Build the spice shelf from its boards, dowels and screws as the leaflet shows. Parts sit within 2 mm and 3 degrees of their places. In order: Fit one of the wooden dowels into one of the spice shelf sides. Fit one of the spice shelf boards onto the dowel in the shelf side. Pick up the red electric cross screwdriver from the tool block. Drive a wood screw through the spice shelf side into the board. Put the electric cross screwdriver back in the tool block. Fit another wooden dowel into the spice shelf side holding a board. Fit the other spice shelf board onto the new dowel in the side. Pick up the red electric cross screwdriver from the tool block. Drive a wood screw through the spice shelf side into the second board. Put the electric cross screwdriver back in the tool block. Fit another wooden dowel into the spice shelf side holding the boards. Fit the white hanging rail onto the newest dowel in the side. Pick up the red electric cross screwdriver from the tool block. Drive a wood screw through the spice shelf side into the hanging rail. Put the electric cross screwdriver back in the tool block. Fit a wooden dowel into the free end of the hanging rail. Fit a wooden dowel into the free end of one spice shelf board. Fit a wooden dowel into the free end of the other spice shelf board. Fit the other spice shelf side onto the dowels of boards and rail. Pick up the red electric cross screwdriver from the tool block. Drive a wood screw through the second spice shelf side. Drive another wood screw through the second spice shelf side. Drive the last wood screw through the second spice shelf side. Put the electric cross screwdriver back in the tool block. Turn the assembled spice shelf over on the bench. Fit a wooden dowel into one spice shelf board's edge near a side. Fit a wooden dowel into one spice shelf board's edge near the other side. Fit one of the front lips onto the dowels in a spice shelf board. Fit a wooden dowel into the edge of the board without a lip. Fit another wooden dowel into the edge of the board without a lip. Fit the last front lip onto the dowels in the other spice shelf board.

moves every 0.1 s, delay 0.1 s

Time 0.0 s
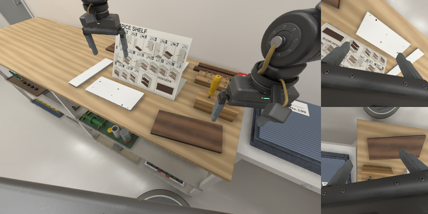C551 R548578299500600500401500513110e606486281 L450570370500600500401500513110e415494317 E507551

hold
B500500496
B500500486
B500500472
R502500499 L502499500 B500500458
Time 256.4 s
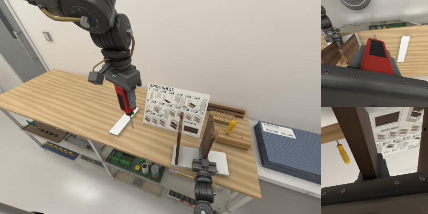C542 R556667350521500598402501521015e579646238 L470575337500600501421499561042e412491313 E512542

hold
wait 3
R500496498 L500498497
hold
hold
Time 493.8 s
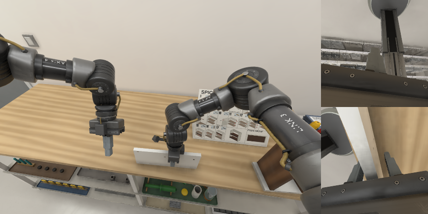C542 R512662329500600500510500600045e563558334 L450615311501582442598488484000e406527315 E496542

hold
R500500500500500500460
R500500500500500500460
R500500500500500500460
R500500500500500500460
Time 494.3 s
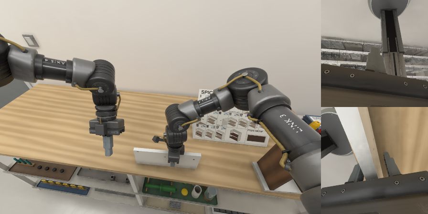C542 R512662329500600500510500600035e563558334 L450615311501582442598488484000e406527315 E496542

R500500500500500500472
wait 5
R500500499
hold
hold
E499500
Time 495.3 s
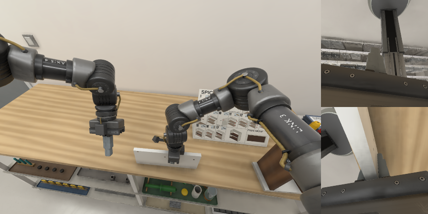C542 R512662329500600500510500600015e563558334 L450615311501582442598488484000e406527315 E496542

E489500
E464500
E431500
E399500
E376500
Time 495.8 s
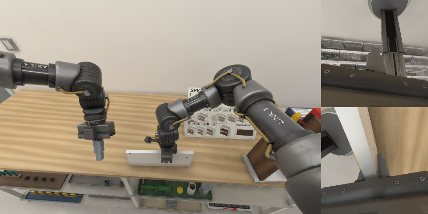C542 R494662330500600500492500600015e543558344 L437615301511582443599488502000e392527298 E485542

E365500
E370500
E389500
E420500
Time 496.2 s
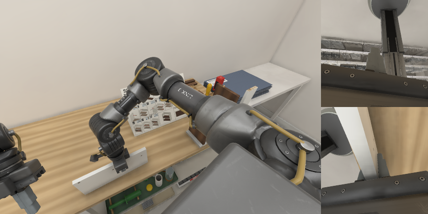C542 R446662316500600500445500584015e483558351 L409615264537582455586488549000e372527239 E457542

hold
hold
hold
hold
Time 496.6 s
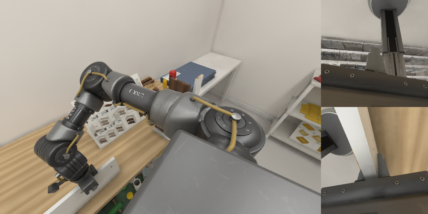C542 R425662299500600500425500566015e450558343 L403615238548582467570488571000e374527205 E441542

hold
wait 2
R500497500
R501493500
R502483501498501502500
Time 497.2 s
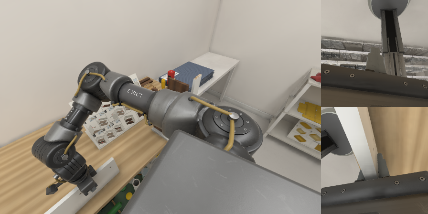C542 R425661299500600500424500565015e450558343 L403615238548582467569488571000e374527204 E441542

R505475502495503505500
R513467507489507511500
R521463511483511517500
R526461517479516521500
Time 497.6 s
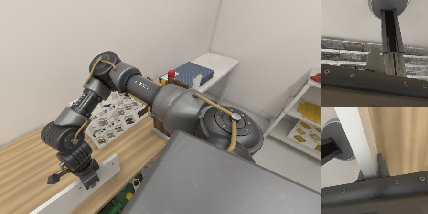C542 R429649301486598487430499572015e465553359 L403615238548582468569488571000e375527205 E441542

R527460521476519522500
R527457524474522521500
R525455526473524520500
R524455528473526517500
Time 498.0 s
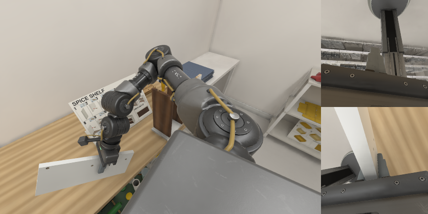C542 R439632310451580465454510588015e511558380 L403615238548582467569488571000e374527204 E441542

R523457530474526515500
R521458532475525512500
R521460534475525509500
R521461535475525506500
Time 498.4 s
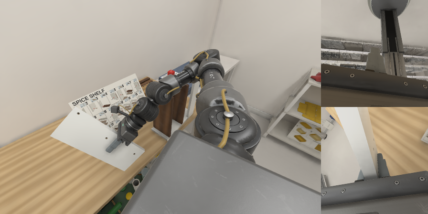C542 R447617322428558463480534592015e545561380 L403615238548582467569488571000e374527204 E441542

R522463536475526504500
R523464538476526503500
R525466539478526501500e556493466
R527466542478528499500e552498464
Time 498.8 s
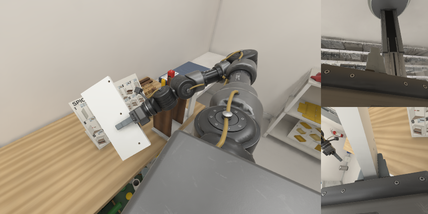C542 R458601339413543477513567573015e579556366 L403615238548582467569488571000e374527204 E441542

R527468543480528498500e544496466 Le500500500
R522476535485522499500e530488474 Le500499500
R516486525491515499500e516474484
R511490519494512499500e508470490
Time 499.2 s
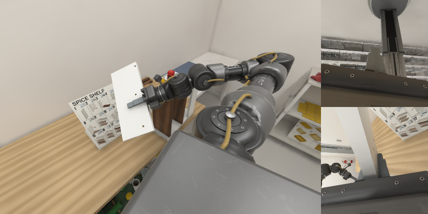C542 R467591353409541496534581548015e592551355 L403615238548582467569488571000e374527204 E441542

R511491518495512499500e508475489
R512490517495512500500e510484487
R517489522493515500500
R528484537491523501500
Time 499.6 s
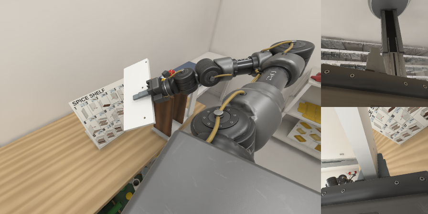C542 R473587361410543509543584533015e597543350 L403615238548582467569488571000e374526204 E441542

R539484550491531504500
R545487553493533507500
R546493551496530512500
R546499548499526516500e523524469
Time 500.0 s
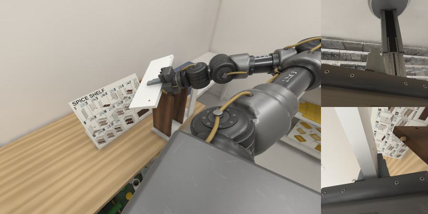C542 R487583379416539538545589507015e603538340 L403615238548582467569488571000e374526204 E441542

R546505545501522521500e522540471
R545511540502516524500e518553473
R542514533503511524500
R531511522503506520500
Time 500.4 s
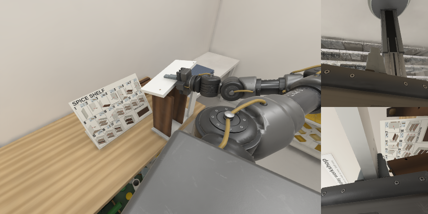C542 R507586398422511561512599498015e613557326 L403614238548582467569488571000e374526204 E441542

R518506512502503513500
R507503504501501506500
hold
hold
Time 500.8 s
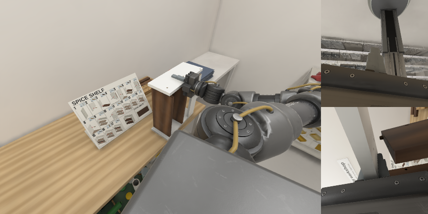C542 R512588402423501564500600499015e614564324 L403614238548582467569488571000e374526204 E441542

hold
hold
hold
hold
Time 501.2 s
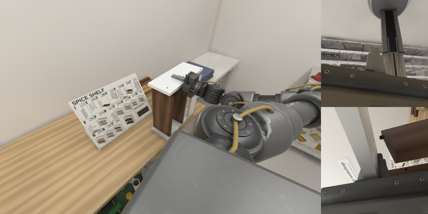C542 R512588402423501564500600499015e614564324 L403614238548582467569488571000e374526204 E441542

R499498499
hold
R500498499
R500498499501500500500
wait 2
R500500500
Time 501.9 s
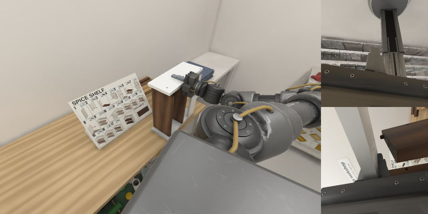C542 R512588402423500564500600500015e614564324 L403614238548582467569488571000e374526204 E441542

R501502500
R502503500
R502505500
R501505500
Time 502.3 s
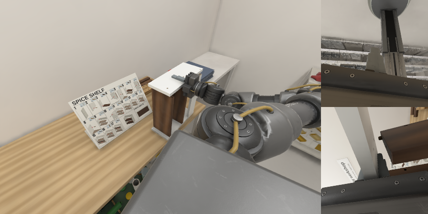C542 R513589402423500564500600500015e614565324 L403614238548582467569488571000e374526204 E441542

R500505500
R500505500
R500506499
R500506499
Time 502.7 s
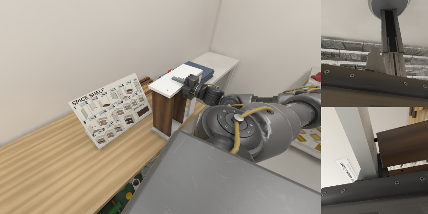C542 R513591402423500564500600500015e613566324 L403614238548582467569488571000e374526204 E441542

R500506499
R500507500
hold
hold
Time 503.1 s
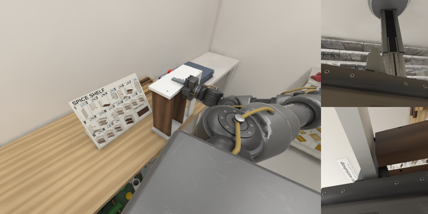C542 R513592403423499564500600501015e613568325 L403614238548582467569488571000e374526205 E441542

R500508500
R500509500
R500512500
R500514500
R500516500
